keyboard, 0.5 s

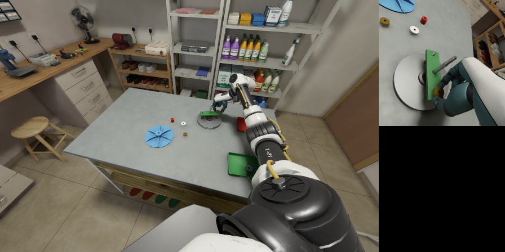R 185 540 641, 0 100 0, -91 0 42, 8, tips 15 30 124, 16 62 125, 7 44 65, -9 41 57, -21 41 52. Base. Head -33 45. Camera 1460, 1 73 69, 100 -1 0

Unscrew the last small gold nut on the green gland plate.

> r1 e22 z7 thumb -3 -20 4 index -2 20 6 middle 0 1 1 little 0 0 2
